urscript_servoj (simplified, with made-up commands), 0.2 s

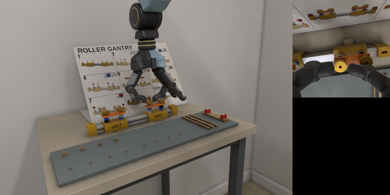R joints 20 60 -22 75 25 50 103, 739 -443 72, 0 0 -100, -88 -47 0, 23, tips 0 -24 158, 30 112 168, 0 22 161, -30 114 166. Torso joints 620. Camera 618 261 272, 18 -95 -26, -98 -17 -5
servoj([0.3508, 1.0438, -0.3912, 1.3153, 0.4424, 0.8693, 1.7990])
rq_move(217)
set_thumb([0.000, -0.024, 0.158])
set_index([0.030, 0.112, 0.168])
set_middle([0.000, 0.022, 0.161])
set_ring([-0.030, 0.114, 0.166])
set_torso([0.620])

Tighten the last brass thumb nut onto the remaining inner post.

servoj([0.4029, 1.0284, -0.3005, 1.3135, 0.3406, 0.8497, 1.4415])
set_thumb([0.000, -0.025, 0.158])
set_index([0.030, 0.125, 0.157])
set_middle([0.000, 0.022, 0.160])
set_ring([-0.030, 0.120, 0.161])
